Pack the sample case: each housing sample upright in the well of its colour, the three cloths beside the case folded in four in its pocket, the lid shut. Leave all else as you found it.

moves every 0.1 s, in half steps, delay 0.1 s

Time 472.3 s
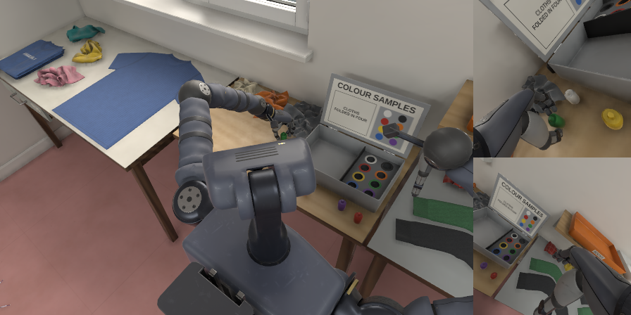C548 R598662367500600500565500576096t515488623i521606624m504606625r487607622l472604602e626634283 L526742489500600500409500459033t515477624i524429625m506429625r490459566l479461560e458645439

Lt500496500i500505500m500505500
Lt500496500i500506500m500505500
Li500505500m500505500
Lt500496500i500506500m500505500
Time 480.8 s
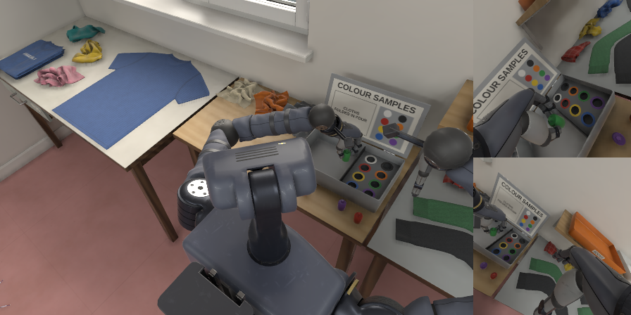C548 R598662367500600500565500576096t515488623i521606624m504606625r487607622l472604602e626634283 L574709428500600500409500458019t515471624i524437625m506437625r490457556l478458551e477685438

L576522465
L579528463e576502474
L569534467
L552540476
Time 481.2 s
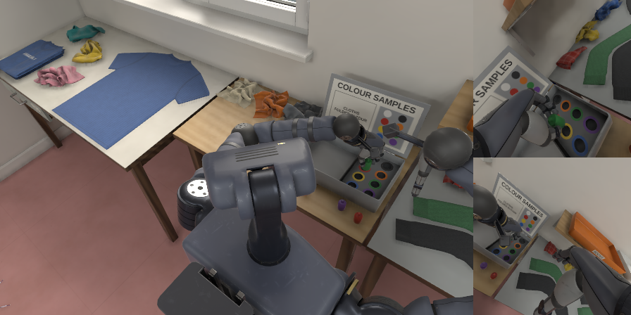C548 R598662367500600500565500576096t515488623i521606624m504606625r487607622l472604602e626634283 L590714421500600500409500458019t515471624i524437625m506437625r490457556l478458551e493686433

L528548486
L507552496
L499542501
L499528501
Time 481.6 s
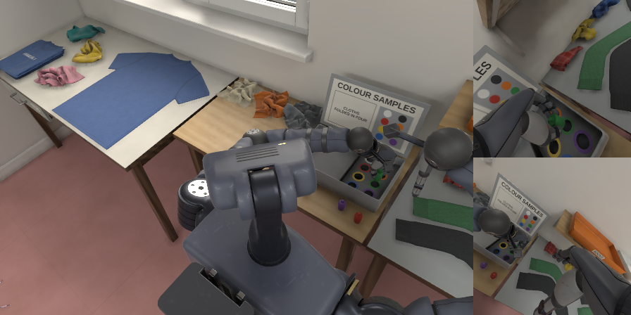C548 R598662367500600500565500576096t515488623i521606624m504606625r487607622l472604602e626634283 L598724417500600500409500458019t515471624i524437625m506437625r490457556l478458551e498690429

L500512500
L500504500
hold
hold
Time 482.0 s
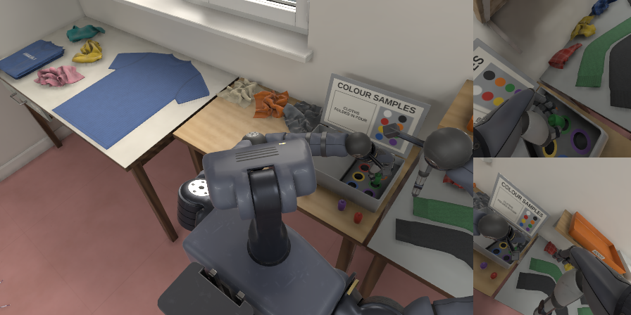C548 R598662367500600500565500576096t515488623i521606624m504606625r487607622l472604602e626634283 L598728418500600500409500458019t515471624i524437625m506437625r490457556l478458551e498692429

L499504499
L499508499
L499510499501500501500
L499508499
L499506499
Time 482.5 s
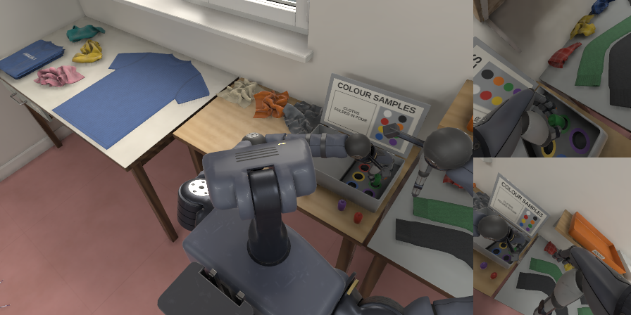C548 R598662367500600500565500576096t515488623i521606624m504606625r487607622l472604602e626634283 L597729418500600500409500458019t515471624i524437625m506437625r490457556l478458551e497693429

L500504500
L500504500
L500506500
L500506500
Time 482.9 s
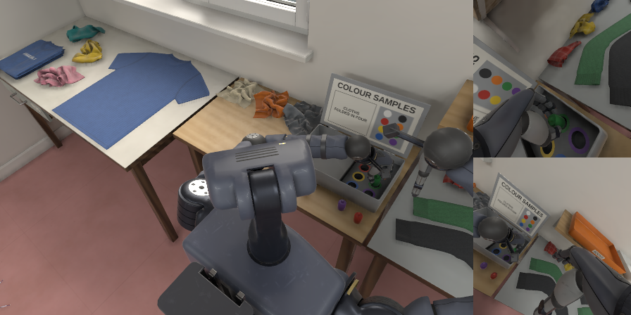C548 R598662367500600500565500576096t515488623i521606624m504606625r487607622l472604602e626634283 L597730418500600500409500458019t515471624i524437625m506437625r490457556l478458551e497694429

L500506500
L499506499
L499508499
L500510500
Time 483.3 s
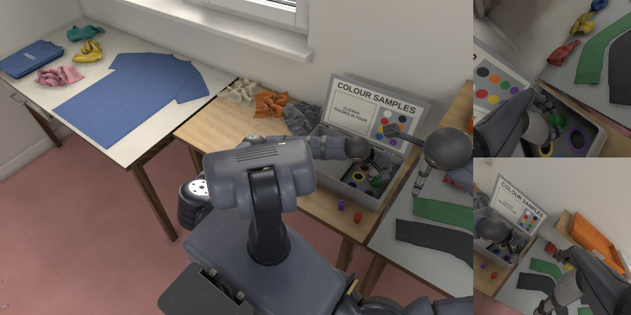C548 R598662367500600500565500576096t515488623i521606624m504606625r487607622l472604602e626634283 L597732417500600500409500458019t515471624i524437625m506437625r490457556l478458551e497694428

L500510500
L500508500
L500508500
hold
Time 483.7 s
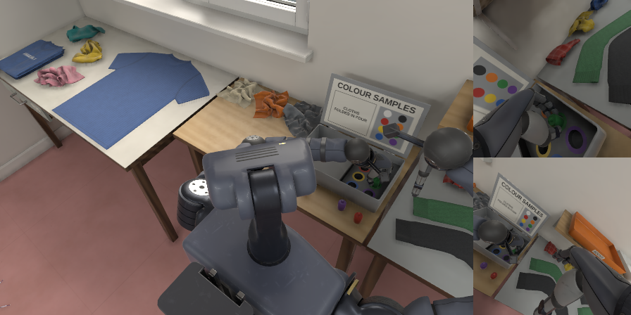C548 R598662367500600500565500576096t515488623i521606624m504606625r487607622l472604602e626634283 L597734417500600500409500458019t515471624i524437625m506437625r490457556l478458551e497696428

hold
hold
Lt501494498i499502499m500502499
Lt500499500i500501500m500501500
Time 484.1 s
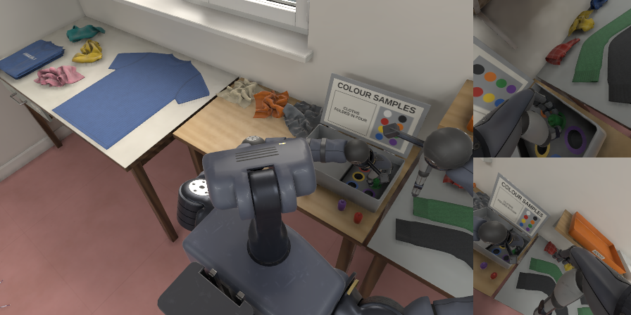C548 R598662367500600500565500576096t515488623i521606624m504606625r487607622l472604602e626634283 L597735417500600500409500458019t515471624i524437625m506437625r490457556l478458551e497696428

L500500500t500502500i500499500m500498500
Lt500503500i500497500m500497500
Lt500504500i500496500m500496500
Lt500504500i500495500m500495500r500501502l500501501
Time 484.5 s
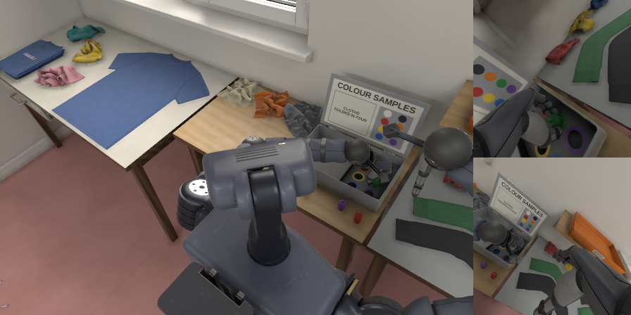C548 R598662367500600500565500576096t515488623i521606624m504606625r487607622l472604602e626634283 L597735417500600500409500458024t515474624i524435625m506435625r490457556l478458551e497696428

Lt500502500r501503503l501502505
Lr500501505l500501503
Lr500501503l501502505
Lr500499505l501501504
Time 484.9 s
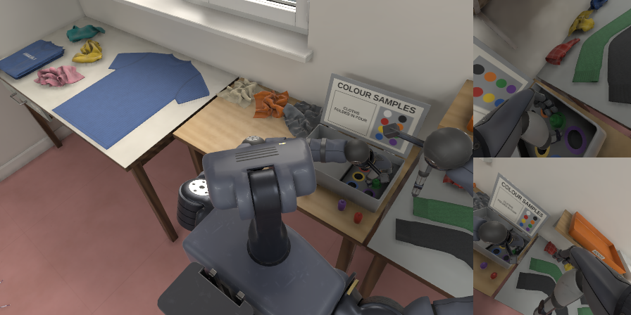C548 R598662367500600500565500576096t515488623i521606624m504606625r487607622l472604602e626634283 L597735417500600500409500458031t515477624i524431625m506430625r490459560l478460555e497696428

L500496500m501500500r500501505
L500488500r500501505
L500474500r500500502l500500502
L500462500r500500501l500500501
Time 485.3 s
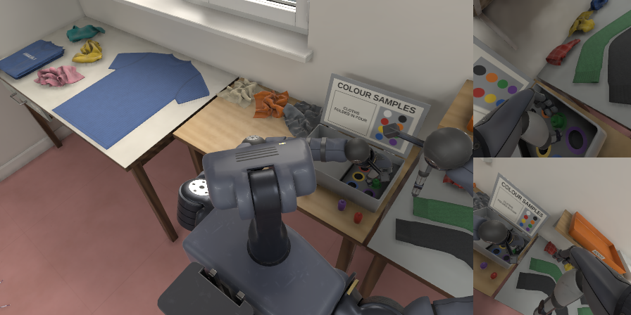C548 R598662367500600500565500576096t515488623i521606624m504606625r487607622l472604602e626634283 L597733418500600500409500458031t515477624i524431625m507430625r490460565l479461558e497695428

L499466499
L499482499
hold
hold
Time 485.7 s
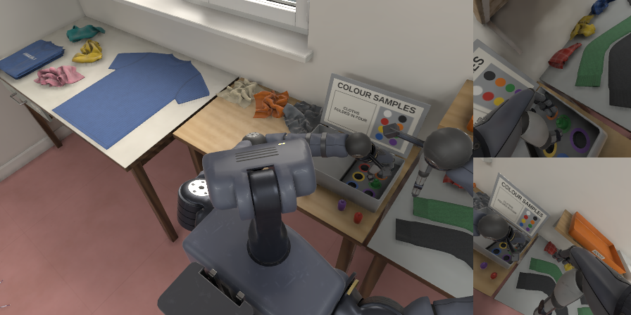C548 R598662367500600500565500576096t515488623i521606624m504606625r487607622l472604602e626634283 L597728417500600500409500458031t515477624i524431625m507430625r490460566l479461559e498693429

L500490500i500499500m500499500
L500476500t500501500i500498500m500498500e503482506
L500454500
L499444501
L493454504500496500500i500499500
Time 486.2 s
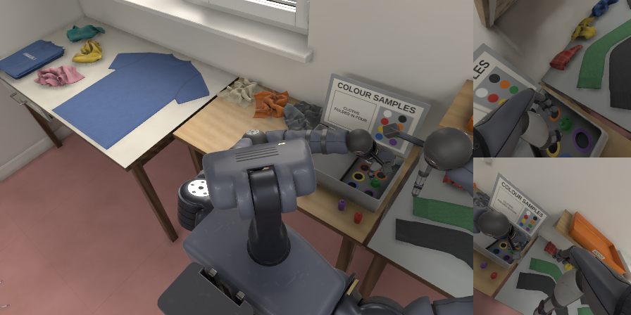C548 R598662367500600500565500576096t515488623i521606624m504606625r487607622l472604602e626634283 L597721418500600500409500458034t514477624i524429625m507429625r490460566l479461559e499688430

L483474511500492500500t501501500i500499500m500499500
L465486524500490500500
L447488534500488500500t500502500i500499500m500499500
L428492544499488501500
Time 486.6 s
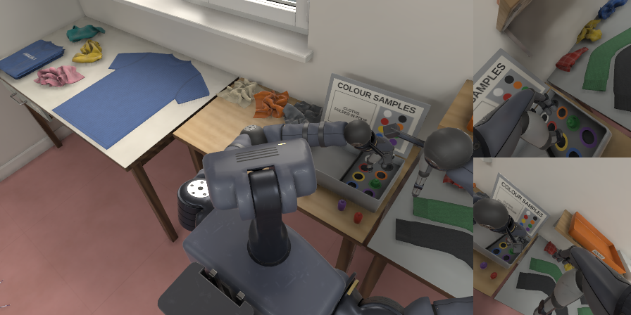C548 R598662367500600500565500576096t515488623i521606624m504606625r487607622l472604602e626634283 L594716420500600501411500454035t515478624i524428625m507428625r490460566l479461559e496687432

L417494553499488501500i500499500m500499500e421498526
L411494559500488500500t500501500i500499500e411494525
L410496560500488500500t500501500i500499500m500498500e407494521
L410498557500488500500i500499500e408496514
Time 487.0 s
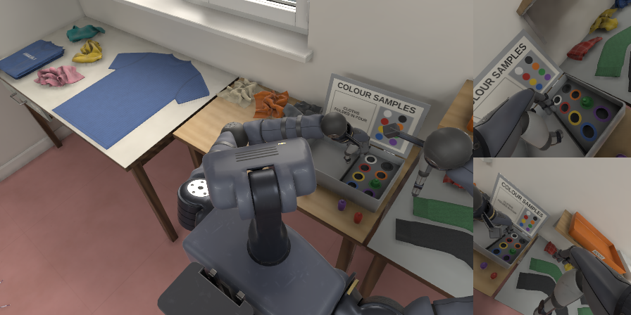C548 R598662367500600500565500576096t515488623i521606624m504606625r487607622l472604602e626634283 L577714431500600500416500446037t515479624i524427625m507427625r490460566l479461559e480686437

L414498556500488500500t500501500i500499500e411494508
L417500553499488501500t500501500
L418502552499486501500t500502500i500499500
L414506553500486500500t500501500
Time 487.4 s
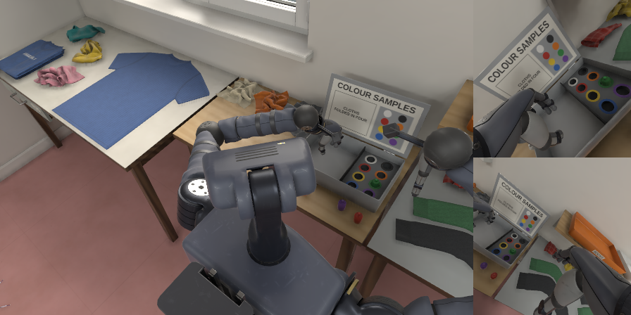C548 R598662367500600500565500576096t515488623i521606624m504606625r487607622l472604602e626634283 L558714443500600500421500439040t515480624i524426625m507425625r490460566l479461559e461685439

L411508556500488500500t500501500i500499500m500499500
L409512556500488500500
L414514553500488500500t500501500i500499500
L425520544500488503500
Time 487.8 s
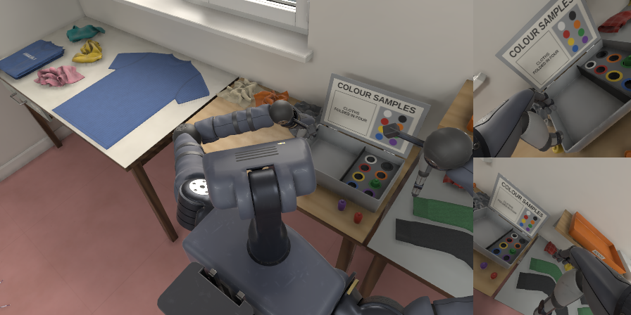C548 R598662367500600500565500576096t515488623i521606624m504606625r487607622l472604602e626634283 L540715454501600500427501431042t515481624i524425625m507425626r490460566l479461559e442684436

L441522537500488503500i500499500m499499500
L462528524500488500500
L480538514500490500500m500499500
L493562504e491510494
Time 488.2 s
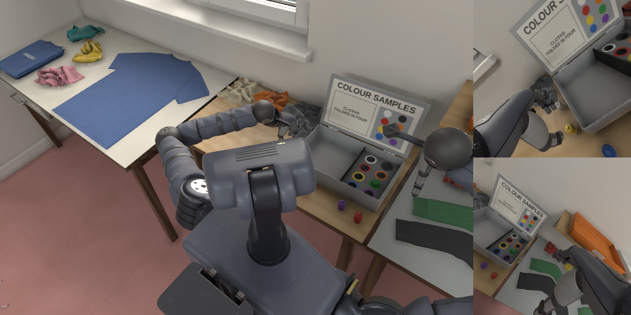C548 R598662367500600500565500576096t515488623i521606624m504606625r487607622l472604602e626634283 L527720462500600500434500425043t515482624i524424625m506424626r490460566l479461559e431682433

L499582501i500501500m500501500e497516494
L499582499
L501568499
L501546499
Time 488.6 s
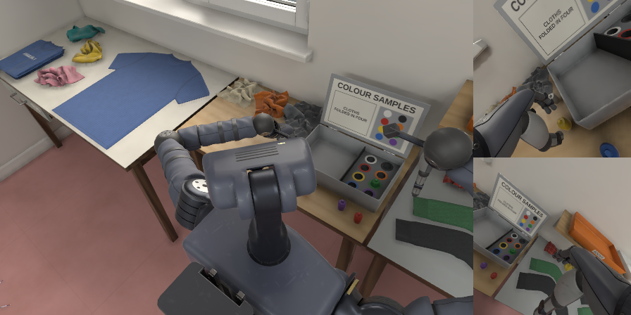C548 R598662367500600500565500576096t515488623i521606624m504606625r487607622l472604602e626634283 L526735463500600500435499424043t515482624i524424625m506424626r490460566l479461559e430685431

L501528499
L500514500
hold
hold
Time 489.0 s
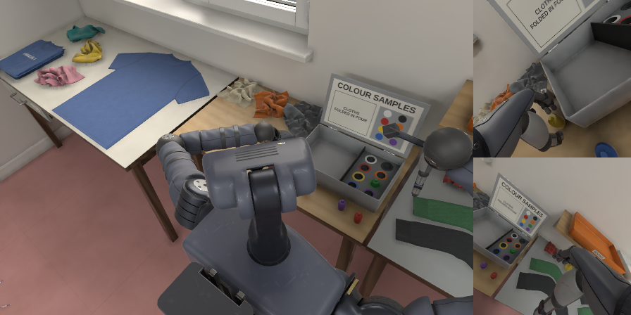C548 R598662367500600500565500576096t515488623i521606624m504606625r487607622l472604602e626634283 L526743463500600500435500424042t515482624i524425625m506425626r490460566l479461559e430688431

Lt500496500i500505500m500505500
Lt500495500
Li500505500m500506500
Lt500496500i500506500m500506500
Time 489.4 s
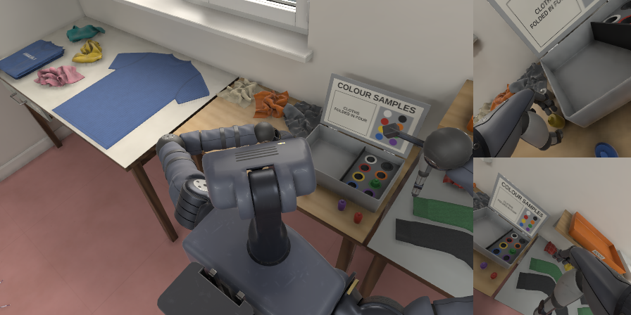C548 R598662367500600500565500576096t515488623i521606624m504606625r487607622l472604602e626634283 L526743463500600500435500424034t515478624i524429625m506430626r490460566l479461559e430688431

Lt500496500i500505500m500506500
Lt500496500i500506500m500506500
Lt500496500i500506500m500506500
Lt500496500i500506500m500506500
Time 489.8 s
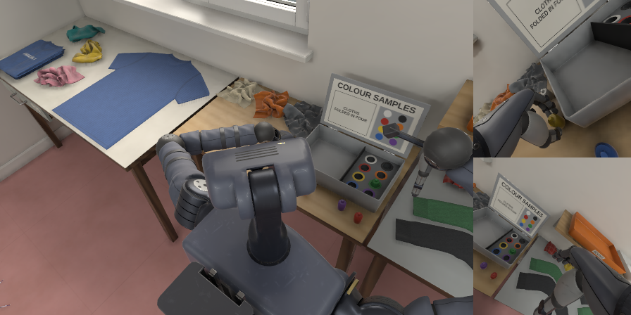C548 R598662367500600500565500576096t515488623i521606624m504606625r487607622l472604602e626634283 L526743463500600500435500424023t515474624i524436626m506437626r490460566l479461559e430688431

Lt501500500i500506500m500506500
Lt500497499i499502499m500501499
Lt501491498i499503499m500502498r500500499l500500499
Lt501485496i499503498m500503497r500500497l501500497
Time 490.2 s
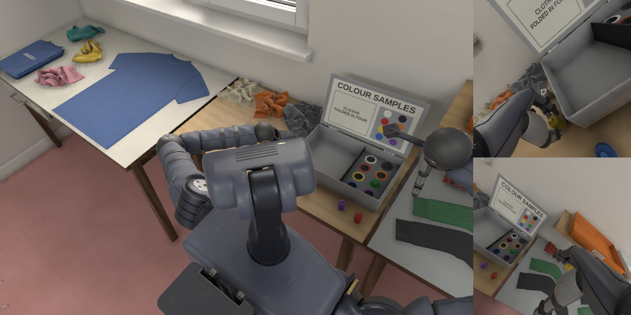C548 R598662367500600500565500576096t515488623i521606624m504606625r487607622l472604602e626634283 L526743463500600500435500424021t515474624i524438626m506439625r490460566l479461559e430688431

Li499505498
Li499507498m500506498r500500497
Lt501489498r500500497l501500498
Ll500500498
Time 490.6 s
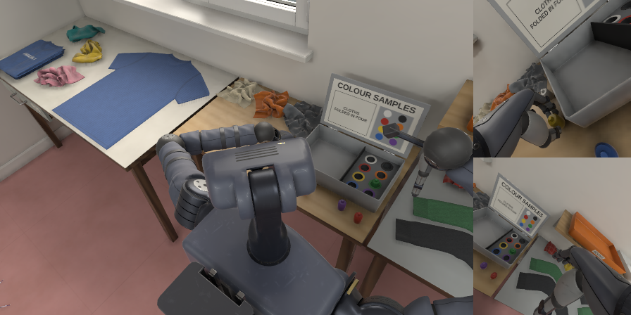C548 R598662367500600500565500576096t515488623i521606624m504606625r487607622l472604602e626634283 L526743463500600500435500424019t515472624i524438626m506439625r490460563l479461556e430688431

Lr500500497l500500498
L499498499t501488497r500500497l500500498
L499490499
L500480500r500499497l500499498
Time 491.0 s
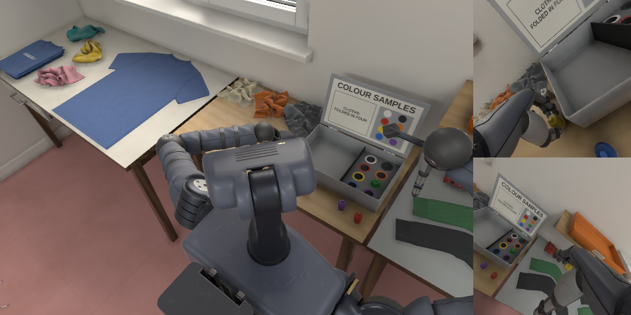C548 R598662367500600500565500576096t515488623i521606624m504606625r487607622l472604602e626634283 L526742463500600500435500424019t515473624i524438626m506439625r490460559l479461554e430688431

L501462501
L500444500
L500422500r499499499l500499499
L500408500
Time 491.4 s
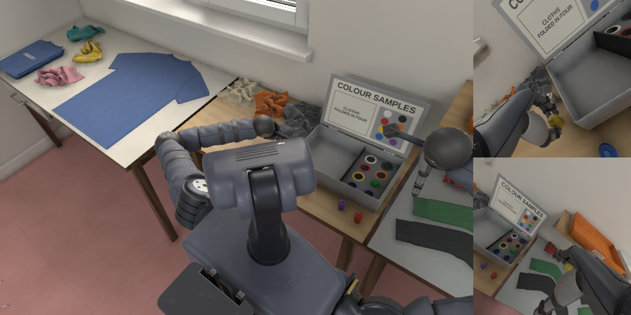C548 R598662367500600500565500576096t515488623i521606624m504606625r487607622l472604602e626634283 L526733463500600500435500424019t515473624i524438626m506439625r490459557l479460552e430686431

L500418500500502500500
L504440496500504500500r500498499l500499499
L520464489500508500500
L538482478500514500500
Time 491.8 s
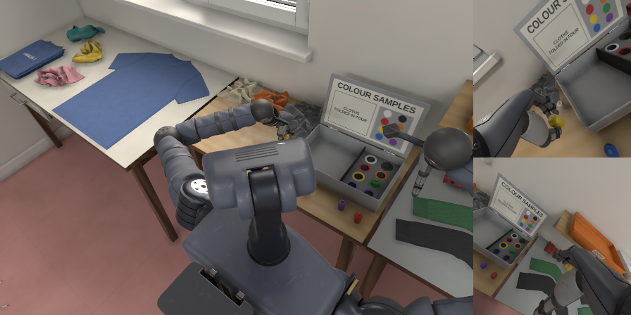C548 R598662367500600500565500576096t515488623i521606624m504606625r487607622l472604602e626634283 L526718462500600500434500425019t515473624i524438626m506439625r490458556l478458551e430681433

L561490464500516500500e550506518
L576494454500518500500e567508521
L590494448500518500500
L593496445500518500500
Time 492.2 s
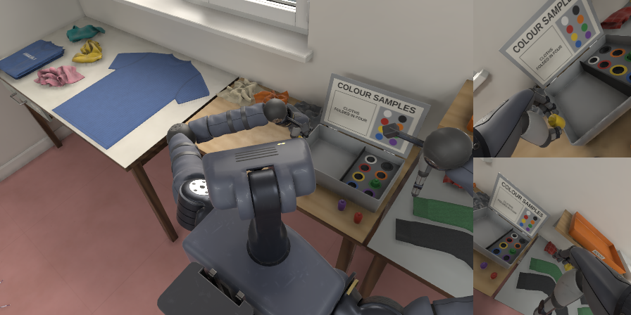C548 R598662367500600500565500576096t515488623i521606624m504606625r487607622l472604602e626634283 L540715455500600500425500434019t515473624i524438626m506439625r490457556l478458551e440682436

L589498447500516500500
L583498450500516500500
L584500448499516499500
L589500447499516499500e586504498
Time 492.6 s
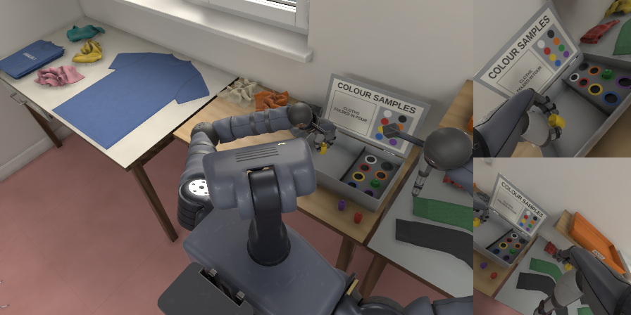C548 R598662367500600500565500576096t515488623i521606624m504606625r487607622l472604602e626634283 L559715443500600500417500444019t515473624i524438626m506439625r490457556l478458551e458686439

L591502447501516499500e586498495
L590504448501518499500e586502489
L580504453500518500500
L566506461500516500500
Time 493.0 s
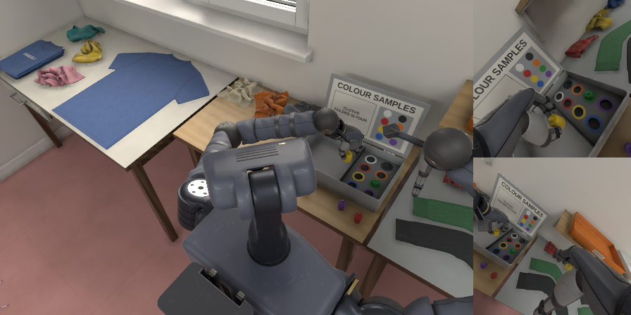C548 R598663367500600500565500576096t515488623i521606624m504606625r487607622l472604602e626634283 L580716431499600500410499456019t515473624i524438626m506439625r490457556l478458551e481687437

L542514474501514499500
L521526487500510497500
L506546494499506499500
L500560500
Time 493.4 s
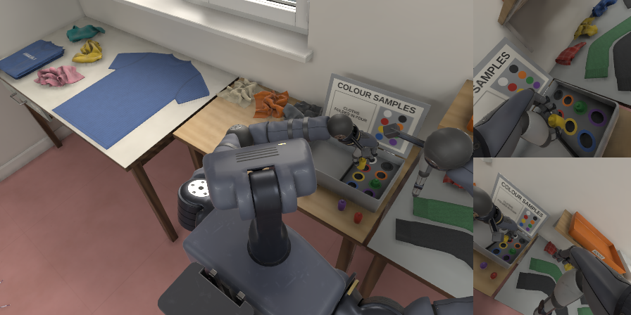C548 R598662367500600500565500576096t515488623i521606624m504606625r487607622l472604602e626634283 L586720427500600500407500463019t515473624i524438626m506439625r490457556l478458551e486688435

L499550501
L500530500
L500512500
L499504499
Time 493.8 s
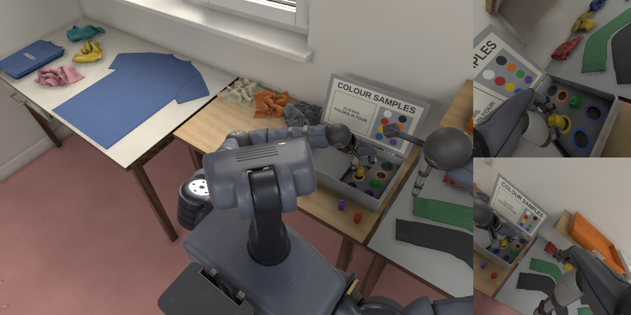C548 R598662367500600500565500576096t515488623i521606624m504606625r487607622l472604602e626634283 L586729428500600500407500463019t515473624i524438626m506439625r490457556l478458551e485693434

hold
hold
L500502500
L503506500
L503508500
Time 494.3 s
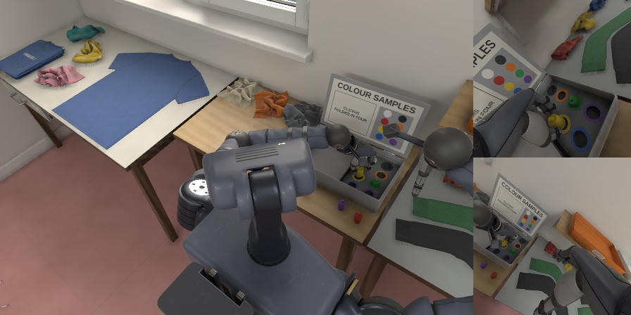C548 R598662367500600500565500576096t515488623i521606624m504606625r487607622l472604602e626634283 L586729427500600500407500463019t515473624i524438626m506439625r490457556l478458551e485694433

L501506499
L500504500
L500504500
L500506500
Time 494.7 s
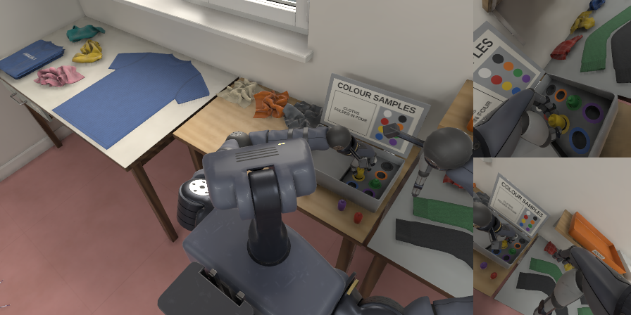C548 R598662367500600500565500576096t515488623i521606624m504606625r487607622l472604602e626634283 L586731427500600500407500463019t515473624i524438626m506439625r490457556l478458551e485694433

L500508500
L500508500
L500508500
L499510499
